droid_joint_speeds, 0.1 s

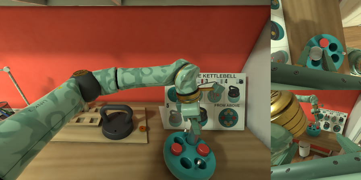R joints -42 -2 112 138 -63 121 -114, 108 -347 282, 80 57 -19, 59 -72 35, 110. L joints 105 12 -86 79 -104 86 -49, 539 -66 173, -1 -41 -91, -100 1 0, 35. Torso joints 244. Base. Head 22 31. Camera 191 33 501, 79 32 -52, 37 -93 0

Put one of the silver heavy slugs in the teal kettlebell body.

[0.00, 0.00, 0.01, 0.00, 0.00, 0.01, -0.01, 0.00, -0.21, 0.01, -0.09, 0.04, -0.10, -0.21, 0.06, 0.75, 0.000, 0.000, 0.000, 0.00, 0.00, 0.00]
